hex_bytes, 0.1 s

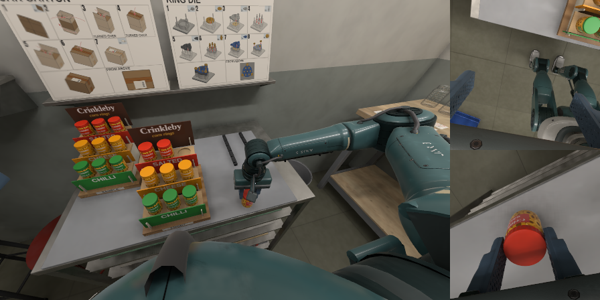R 84 485 285, 0 100 0, -100 0 -4, 43. L -353 158 97, 0 100 0, 96 0 26, 110. Base. Head -15 43. Camera 551, 0 68 73, 100 0 0

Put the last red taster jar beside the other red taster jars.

7F980D7CD800800800A39800800800800800800000800800800800800
